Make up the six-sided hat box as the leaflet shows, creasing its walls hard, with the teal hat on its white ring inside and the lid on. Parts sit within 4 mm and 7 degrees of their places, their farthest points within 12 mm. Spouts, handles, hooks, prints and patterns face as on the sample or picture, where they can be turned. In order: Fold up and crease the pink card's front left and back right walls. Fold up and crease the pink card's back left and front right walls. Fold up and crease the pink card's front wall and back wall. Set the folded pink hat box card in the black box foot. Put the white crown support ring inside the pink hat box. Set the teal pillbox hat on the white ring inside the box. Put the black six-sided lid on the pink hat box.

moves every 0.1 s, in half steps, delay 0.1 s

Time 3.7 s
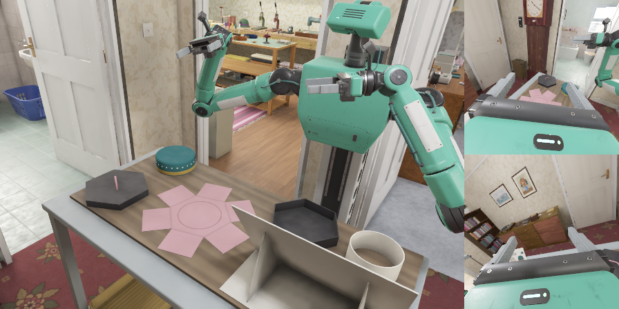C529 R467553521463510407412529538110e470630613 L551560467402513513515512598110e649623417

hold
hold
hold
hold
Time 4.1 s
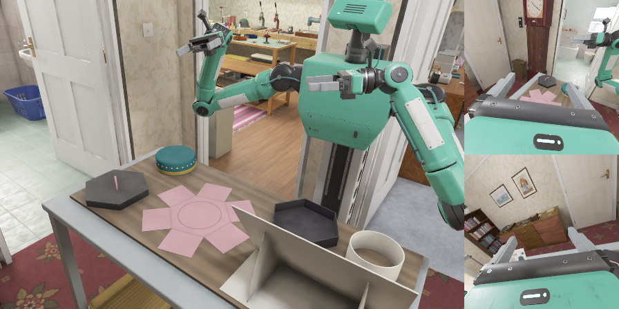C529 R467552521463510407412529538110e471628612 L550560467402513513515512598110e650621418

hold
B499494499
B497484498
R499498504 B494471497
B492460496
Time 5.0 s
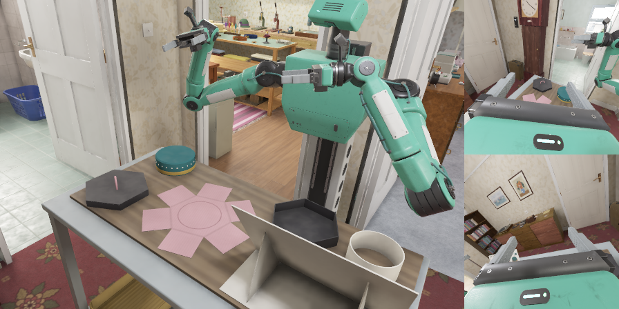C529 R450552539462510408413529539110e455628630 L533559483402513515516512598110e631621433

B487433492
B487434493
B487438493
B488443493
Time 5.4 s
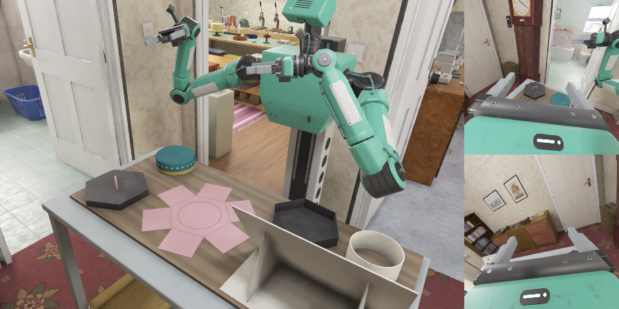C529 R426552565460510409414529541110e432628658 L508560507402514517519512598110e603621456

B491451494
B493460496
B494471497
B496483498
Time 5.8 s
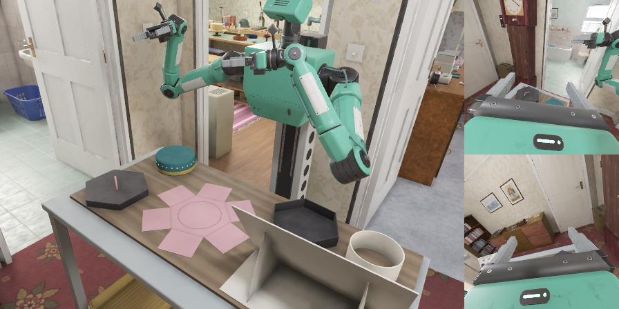C529 R412552582458510410414529543110e420628673 L492560523403514518520512597110e589621469

hold
hold
hold
hold
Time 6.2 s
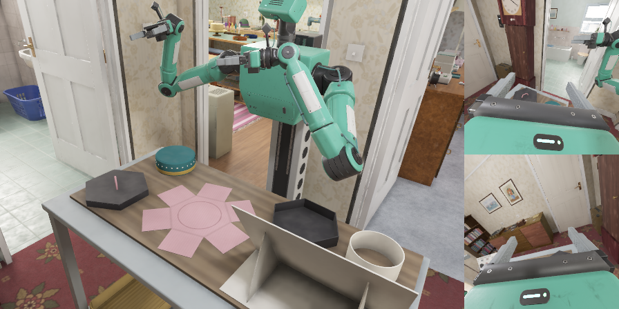C529 R411552583458510410414529543110e419628675 L491560524403513519520512597110e588621470

hold
hold
hold
hold
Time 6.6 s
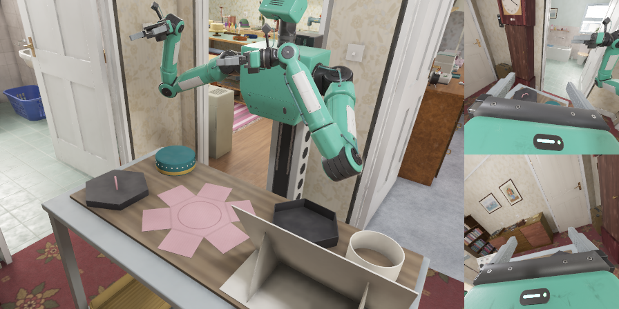C529 R410552584458510410414529543110e420628674 L491559525403513519520512597110e587621470

hold
hold
E501500
E514494
E541482
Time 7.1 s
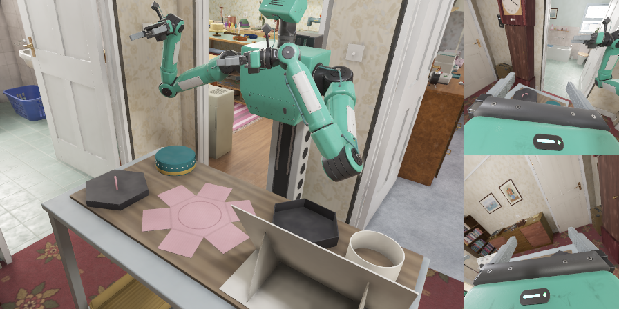C529 R411552584458510410414529543110e420628674 L491560525403513519520512597110e587621470

E570469
E586461
E579464
E552476
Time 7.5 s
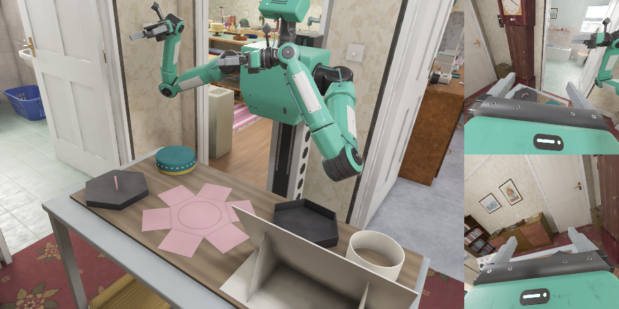C529 R411552584458510410414529543110e420628674 L491559524403513519520512597110e587621470

hold
hold
hold
hold
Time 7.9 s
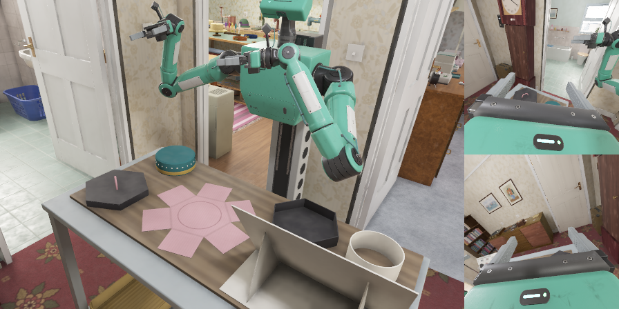C529 R411552584458510410414529543110e420628674 L491559524403513519520512597110e587621470

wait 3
R500494500497500499500
R496488500493502497500
R486478499487504494500
R477468500480506491500
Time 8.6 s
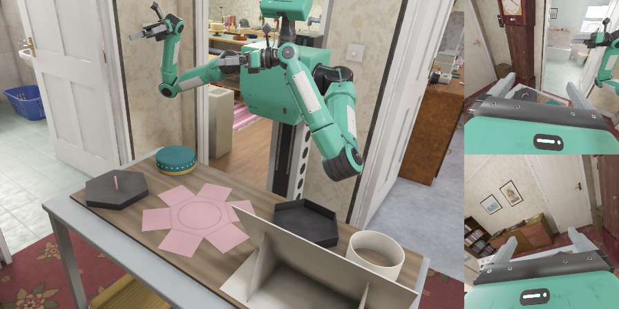C529 R410550584457508410415531543110e419628674 L491559524403513519520512597110e587621470

R467458499474508488500
R458450500467510487500
R449442500460510484500
R443438499455508483500
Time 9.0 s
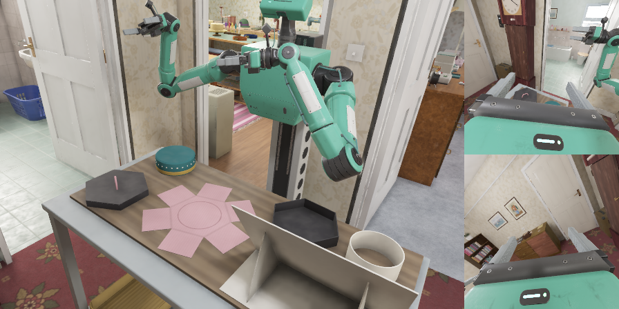C529 R401542583452494413421547540110e418628671 L491559524403513519520512597110e587621470

R438438498451508480500
R434444491448506480500e492510463
R433452477448502482500e491512458
R437468456449496484500e494518450
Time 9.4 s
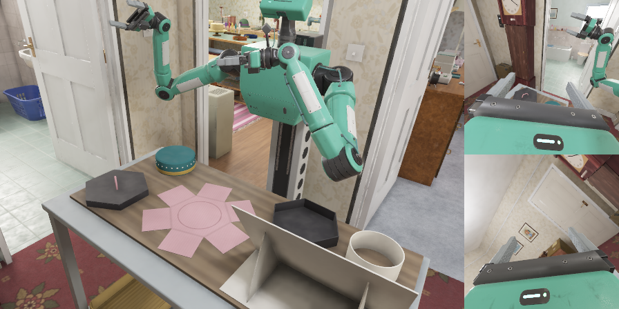C529 R389531582446474420430567526110e416629665 L491559524403513519520512597110e587621470

R447486434452492487500e495524440
R462502413457488491500e498526434
R481514395462482495500e501528427
R505522376468474498500e503526424
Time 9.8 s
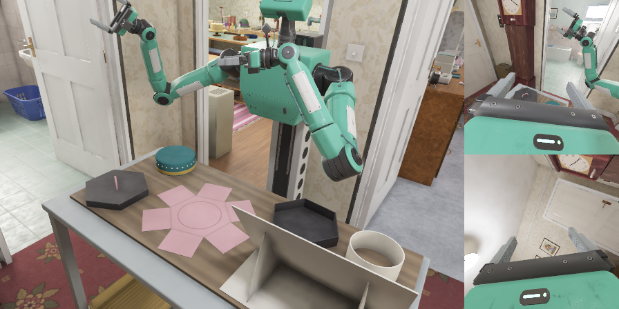C529 R376528567447452430438578494110e415635650 L491560524403513519520512597110e587621470

R530528359473468502500e504522421
R558536344479462508500e505518418
R589544330484456512500e505514415
R624556321491448517500e507508414
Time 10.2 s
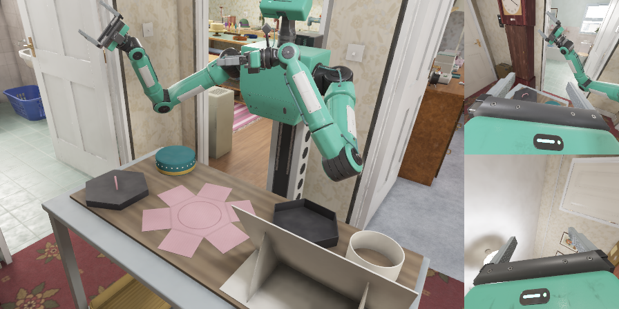C529 R381534540462440430440574469110e416638638 L491560524403513519520512597110e587621470

R658570317502440522500
R691584320512434528500e509494410
R712596333520432537500e510486408
R719612352528434546500e508474409
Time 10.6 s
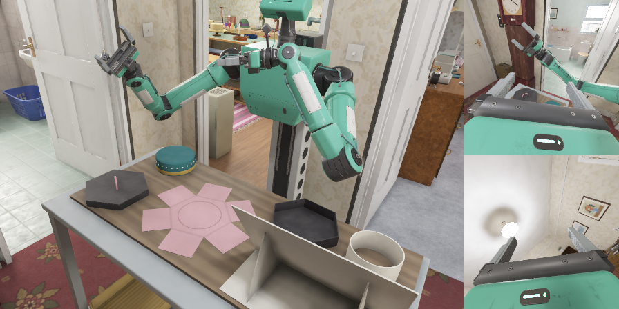C529 R417551498509438422450565442110e419639614 L491560524403513519520512597110e587621470

R705622379534440557500e507464414
R677628406536446565500e505456418
R643636428541454569500e505450422
R609642444542462570500e505446430
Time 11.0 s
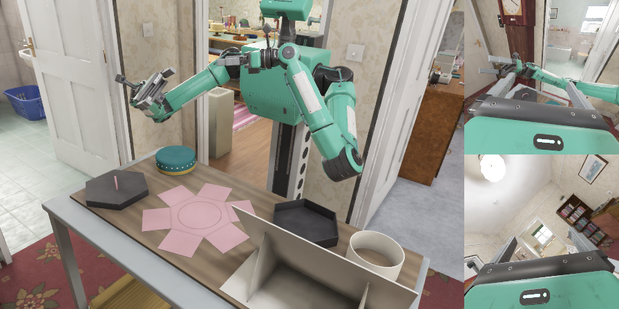C529 R457577474561471426451559436110e420631597 L491560524403513519520512597110e587621470

R574644460546468573500e507442433
R540642474548474572500e509442437
R510636485551482570500e511442440
R485626495552488567500e513444443
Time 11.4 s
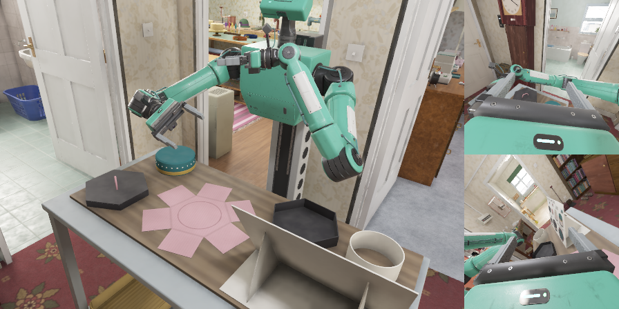C529 R471607466576529442436551442110e422620584 L491559524403513519520512597110e587621470

R463610504551494565500e513444448
R444590512549498562500e514446454
R432570519547504558500e515450459
R426552524545508555500e517454462
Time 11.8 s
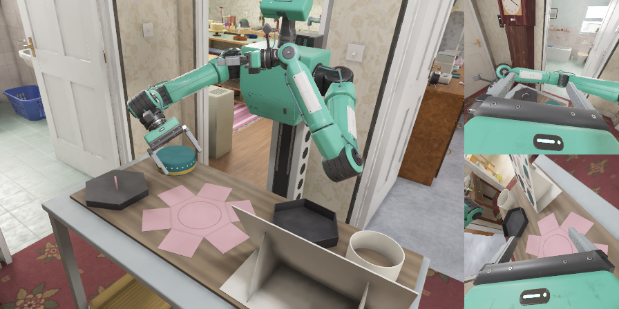C529 R464627466557572461420539454110e424612577 L491560524403513519520512597110e587621470

R425534526540510551500e516456465
R429518526534510545500e516462469
R437506526530512538500e515466475
R443498525525512534500e513468478
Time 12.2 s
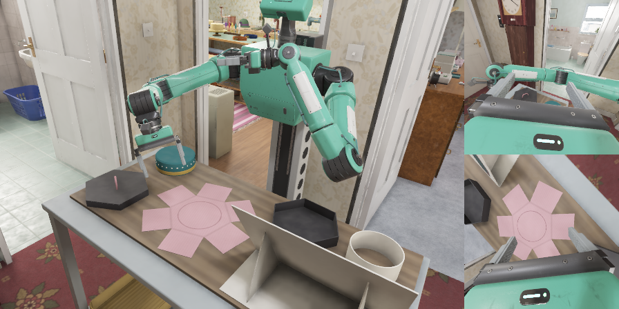C529 R448636471525595483407518468110e426603571 L491559524403513519520512597110e587621470

R452494522519510528500e513476478
R464492517515508521500e512482481
R476494514511506514500e509488488
R486494508506504510500
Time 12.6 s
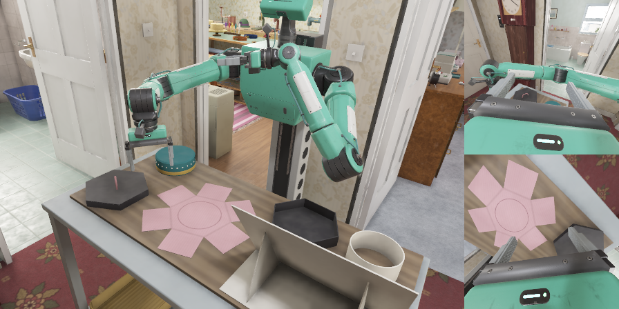C529 R438635475504600497403503477110e428598568 L491559524403513519520512597110e587621470

hold
hold
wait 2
R502498503
R503498505
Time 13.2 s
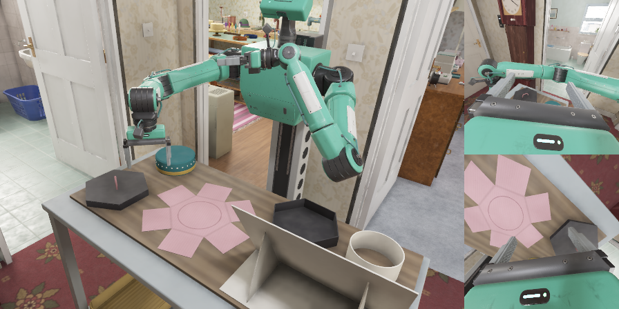C529 R436634476500600500402500479110e428597567 L491559524403513519520512597110e587621470

hold
hold
hold
R512500500500500500460 L503506498503496498460
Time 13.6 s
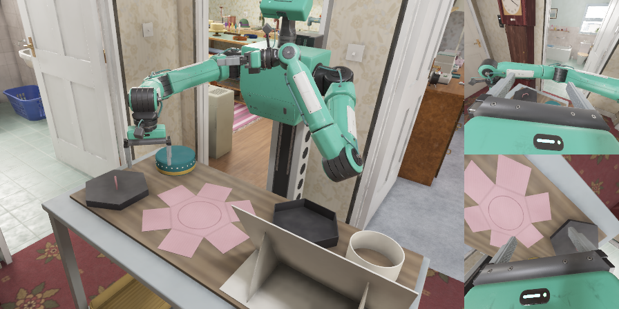C529 R436634476500600500402500479110e428597568 L491559524403513519520512597110e587621470

R523506496500500500460 L505514492506492494460
R525522487500500500460 L506528483511484491460
R513542483500500500460 L509538476515478486460
R490568483499500498460 L510546471520474483460
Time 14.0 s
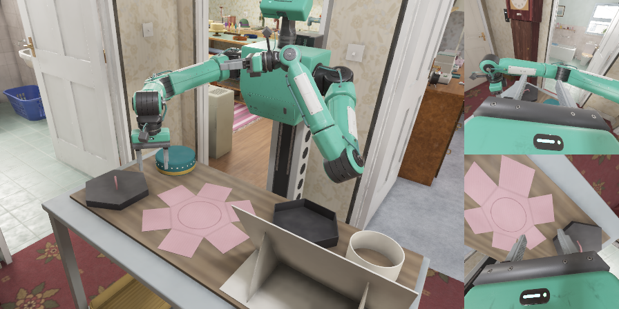C529 R440638474500600500402500479056e430598566 L492564521402517512513505599050e589622470

R467586485499500498460 L510548471521472480460
R454598486500500500474 L510552471521472480500
R450596483 L510550471519472481500
R451594485 L513550471519472481500
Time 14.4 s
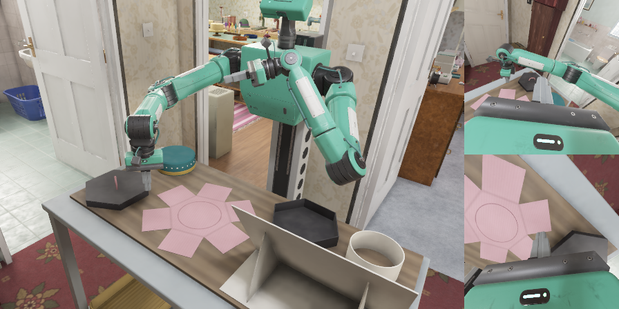C529 R431659470500600501402501479000e435606563 L494576514405531495490488599000e591625471

R457584486 L513550471520472483500
R467566492 L513552471522474482500
R478542494 L515552470521474480500
R490520499 L516550472519472482500
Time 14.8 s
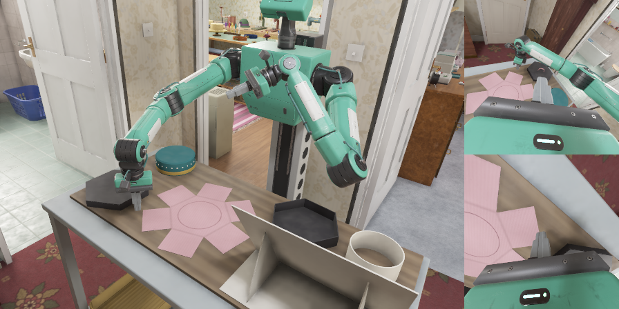C529 R424673467500600500402500479000e441610559 L497587507412545483470476592000e593627472

L514548473519472481500
L514550473519472481500
L514550473521472480500e505506501
L515552475521472480500e518488491
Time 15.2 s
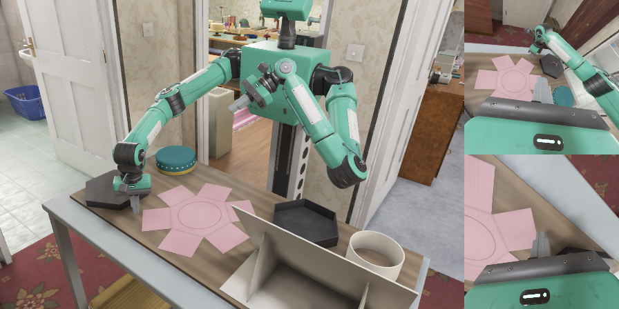C529 R424674467500600500402500479000e441610559 L499596502422557475451469582000e593628472

L515550475521472480500e524478486
L517550474519472481500e530472484
L517548474520472483500e535464484
L517550474520474483500e532468488
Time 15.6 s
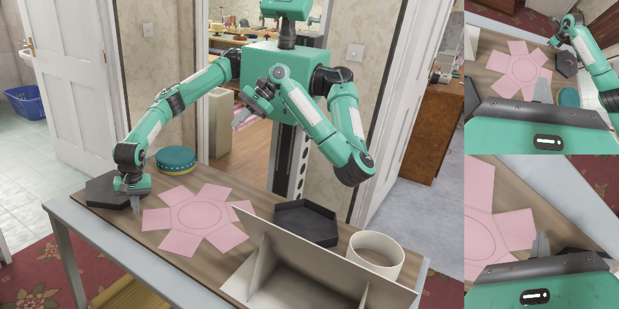C529 R424674467500600500402500479000e441610559 L503609495438572470430466562000e599622469

L516550476521474480500e523470488
L516550476521472480500e517474490
L516548476521472480500e517472490
L516548476519472481500e514476492
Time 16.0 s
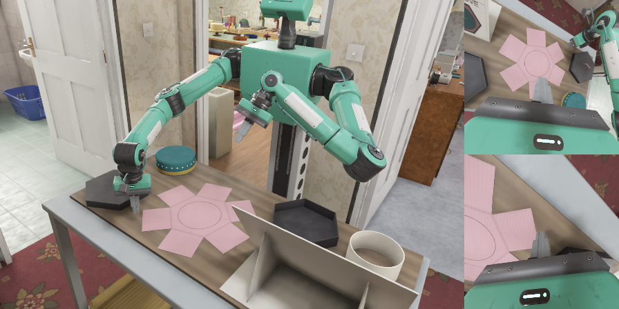C529 R424674467500600500402500479000e441610559 L506620489455584471415468542000e604616467

L517548478520474483500e513474495
L517548478522474482500e513480495
L517548478522472482500e508490498
L515548479519472481500e507488496
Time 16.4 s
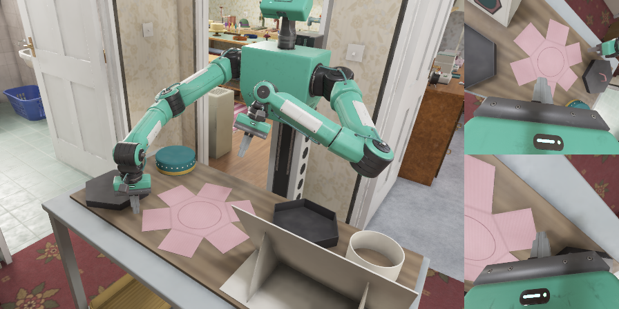C529 R424674467500600500402500479000e441610559 L509629485469592477406474522000e606613466

R499498503 L515548479519472481500e505490497
L517546478519474481500e500498500
L518548483519474481500e502500499
L520550486520474483500e502494499
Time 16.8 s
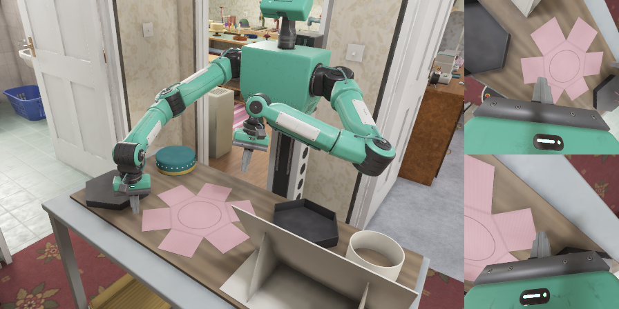C529 R424674467500600500402500479000e441610559 L513641480487598487401487498000e607611466

L520552490519476484500e503502501
L525556499513480487500
L531562512511486491500
L539570526508490493500
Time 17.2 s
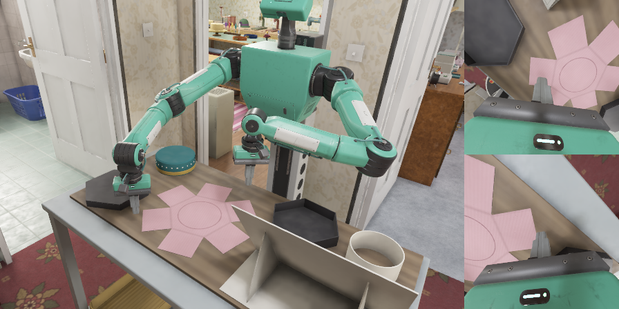C529 R424674467500600500402500479000e441610559 L517651478497600497401497483000e609612466

L542576535504494495500
L544576542
L542572543
L533556536
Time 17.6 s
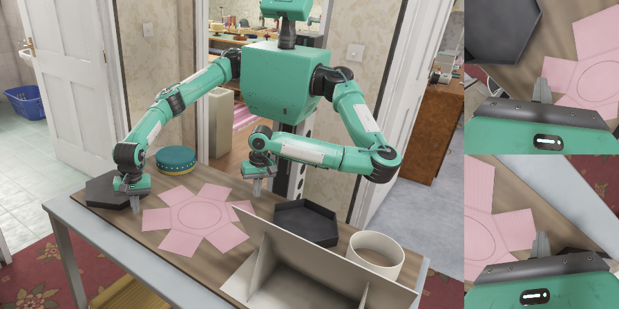C529 R424674467500600500402500479000e441610559 L526667485500600500402500479000e616619469

L523538526
L511518514
hold
hold
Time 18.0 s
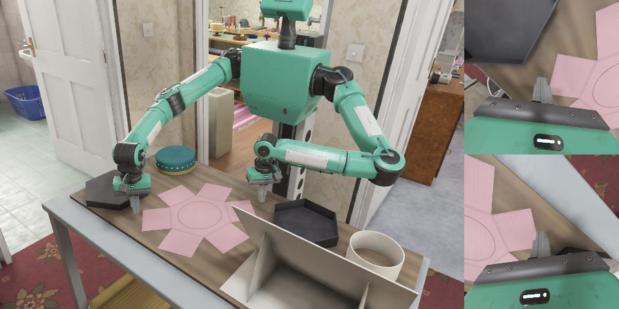C529 R424674467500600500402500479000e441610559 L530675490500600499402500479000e621623471

hold
hold
hold
R500496504 L499496503
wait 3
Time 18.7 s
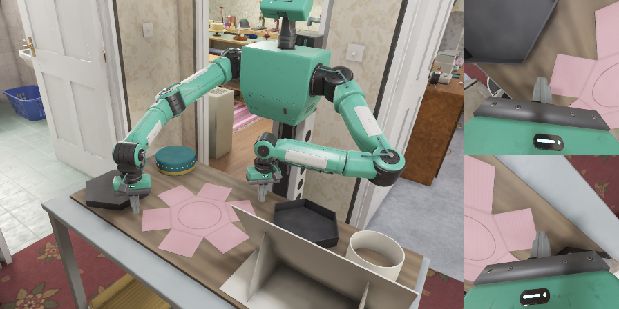C529 R424674467500600500402500479000e441610559 L530674490500600500402500479000e621623471

R500504504 L498502501
R501512506 L496508500
R500526507 L493520500
R500536507500502500500 L490530499
R501542506 L490536499
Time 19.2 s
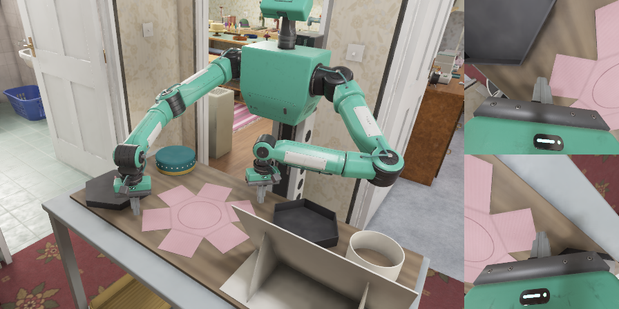C529 R424677467500600500402500479000e442611559 L529676489500600500402500480000e620624471

R506540506 L493536500
R509530507 L491530501
R511518507 L488518500
R514512508 L486506499
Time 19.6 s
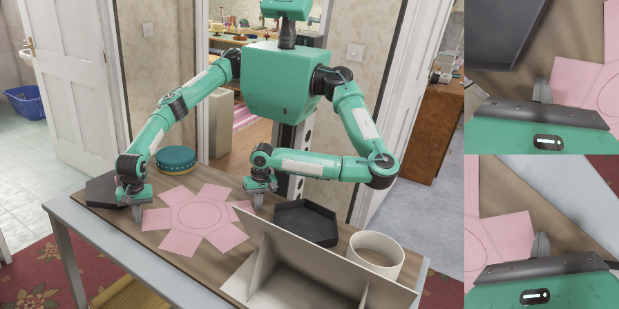C529 R424684468500600500402500480000e444614558 L527684489500600500402500479000e618627472

R517510509501500497500 L485504498501500502500
R515502505 L485496498
R512492504 L490486499
R513474506 L493470500
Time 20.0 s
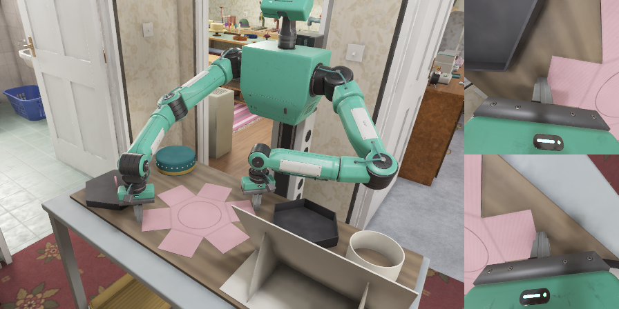C529 R425684468499600500402499480000e443615559 L525684488501600501402501480000e617628472

R517456506 L488454500e487478489
R523450507 L484448500
R525456506 L480454498
R522470506 L483468499
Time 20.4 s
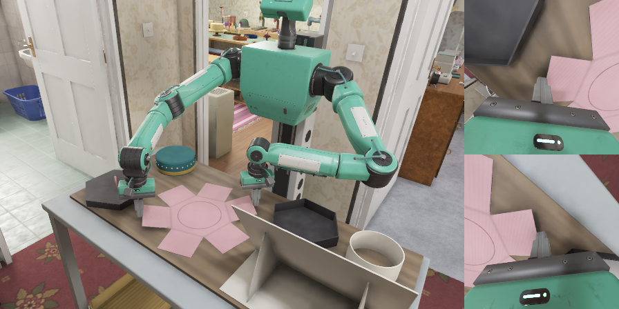C529 R426678469499600500402499480000e439613561 L524677488501600500402501479000e615624470

L487484498
R504508502500498493500 L499506503499500505500
R495526499502498492500 L509526504498500508500
R489540497502500492500 L515540505498500508500
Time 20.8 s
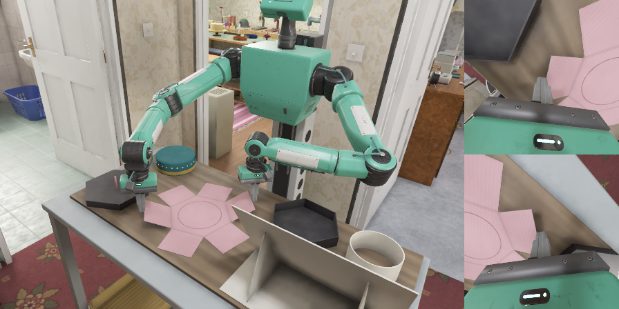C529 R428674469500600500402500480000e438611562 L523673488500600500402500480000e614623470

R489544497502500492500 L516542504498500508500
R491540501 L515538505
R495530503 L510530505
R498518504499500498500 L505520504
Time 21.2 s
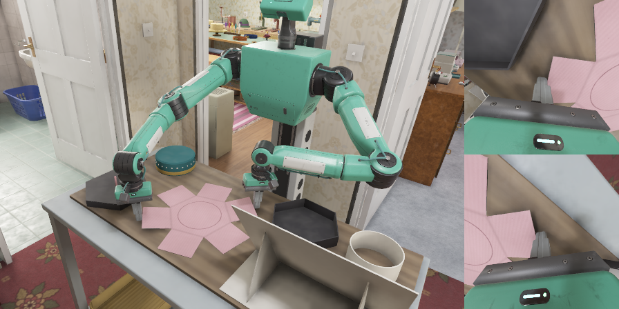C529 R425684468505600502402505480000e445614557 L526683488495600499402495480000e621627472

R498514504 L501512502
L499508503500500500500
hold
hold
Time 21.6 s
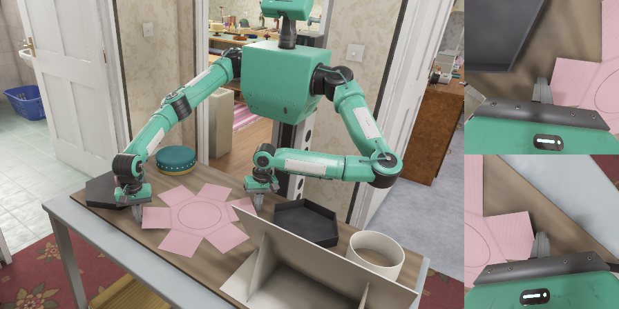C529 R425684468505600501402506480000e447613555 L527684489495600499402494480000e621627473

R502512503 L498506501
R505508504 L496504500
R511500507 L491500501
R519494512 L489494504
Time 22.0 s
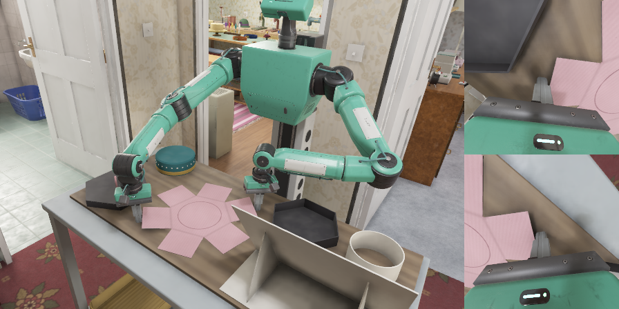C529 R425684468505600501402505480000e446614557 L526684489496600499402495480000e620627473

R528488523 L499488517498500504500
R533484536500500496500 L512484532499500505500
R541486550500498493500e457528549 L523486547498500508500
R542492554502498492500 L528492551
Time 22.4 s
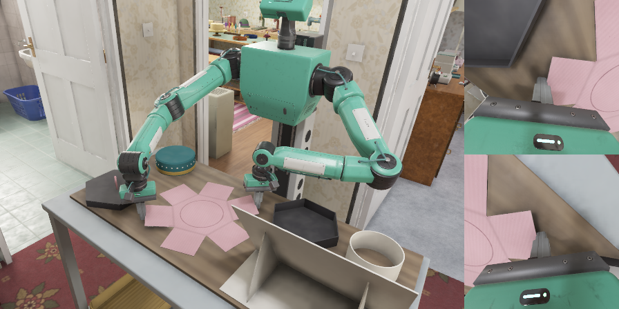C529 R429683472506600501402506480000e438616563 L527682491494600499402494480000e621627473

R537498546502500492500 L524496544499500505500
R527498533 L516496530499500505500
R516500519502500492500 L505488516499500510500
R509500507501498490500 L494474506497500518500
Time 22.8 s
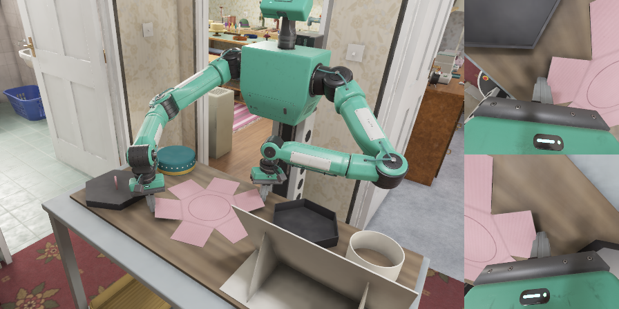C529 R435682481510599502403510480000e431621573 L532681500490599498403489479000e628628475

L480460498495500526500e529486501
L469452495493500535500e529484501
R504498502502500499500 L453446491492500537500e520492502
L440450489491500540500e511500503
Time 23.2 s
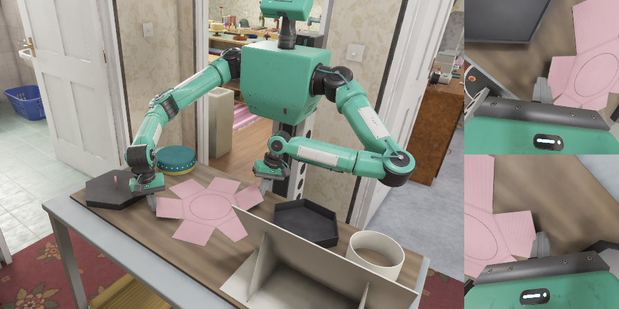C529 R436682481514599502403514479000e431621572 L528673500470595493407469480000e633626475

L429466487491500540500
L423484488492500537500
L422502486494500525500
L424514485497500511500
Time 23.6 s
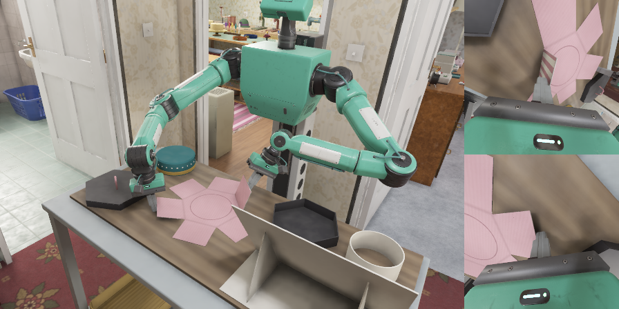C529 R436682481514599503403514479000e432621572 L513667496446584488418445482000e630630476

L429528487
L436538490e442524500
L448546491e453522503
R502496503499500498500 L461550493e465524507
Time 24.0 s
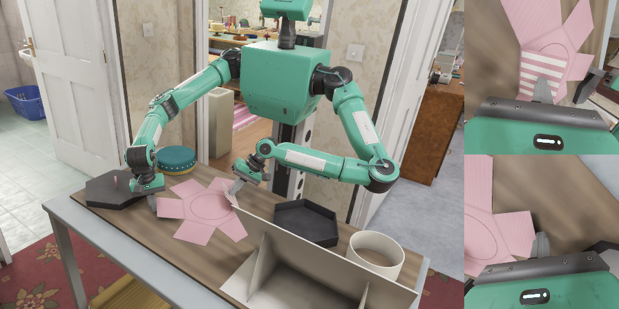C529 R436682481514599503403514479000e432621572 L499674493444582488420443483000e618635476

R505490504501500495500 L475544497e477522509
R508480505502500487500 L486532499
R523458507504500476500 L493518500
R541442510507500468500 L496516500500500500500
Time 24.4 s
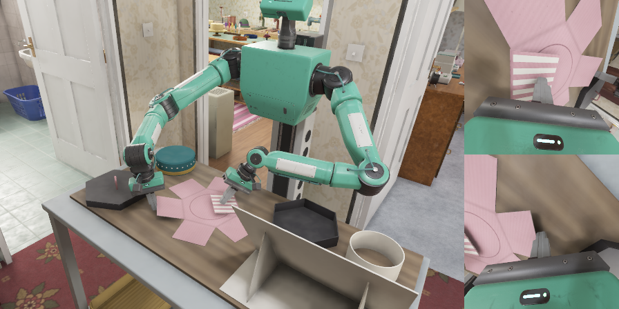C529 R437679481520598504404520480000e431620572 L494681492444582488420443483000e615638478

R568438516509498464500
R588446519510498462500
R600472524509500460500
R606504525508500463500 L501512502
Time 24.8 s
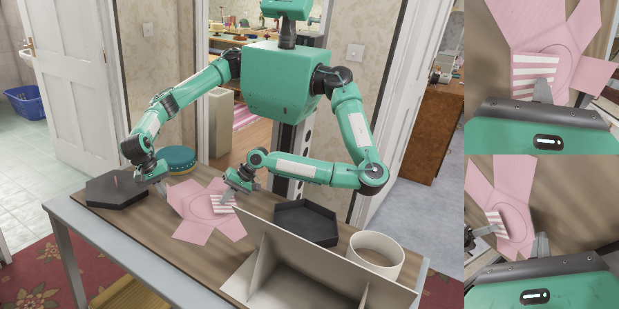C529 R452668484544589509413545481000e432622572 L494681492443582488420442483000e615638478

R598536523506500475500 L503502501
R583552518 L505490501
R560556515 L512476504500500493500
R540548513 L517464506503500489500
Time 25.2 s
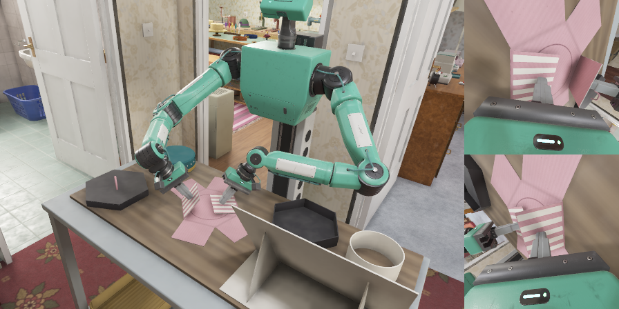C529 R469674488556582512420558483000e435630574 L494680492444582488420443483000e615638477

R522536510 L517466506503500489500
R510526505 L514476503502500492500
R504514502 L511482503501500495500
L511486503501500495500
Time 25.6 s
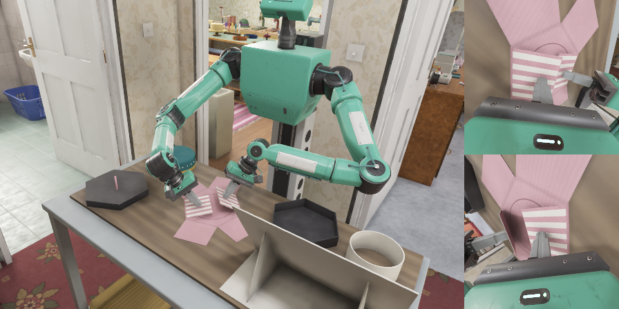C529 R474682489556582512420558483000e437634576 L497674493450586489416449482000e615634475

L512488504501500495500
R502508503 L512488504500500493500
R497492502500500504500 L514484503501500490500e491482489
R491470501499500510500 L514478503503500486500
